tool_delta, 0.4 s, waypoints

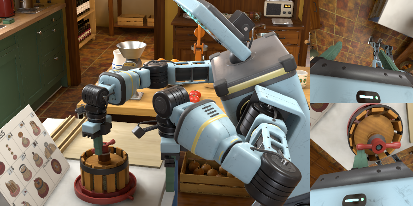R -200 766 1490, 0 100 -1, 49 1 87, 0. L 40 634 1095, 1 100 0, 6 0 100, 110. Base. Camera 944, 0 37 93, 100 0 0

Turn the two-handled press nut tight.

R493504471500501500500 L501500500500500500500 B500500500
